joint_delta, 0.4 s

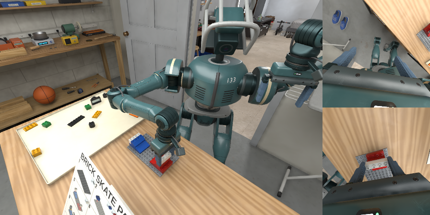R joints 86 40 -77 105 -90 102 6, 442 -159 80, -1 -1 -100, 85 -52 0, 63. L joints -19 135 62 111 -37 100 -121, 296 192 321, 0 0 -100, 0 -100 0, 110. Torso joints 270. Base. Camera 825 -71 626, -77 -21 -60, -26 97 0

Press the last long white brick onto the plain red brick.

R481475483486476474479490 L499498499502499498501500 T501 B500500500
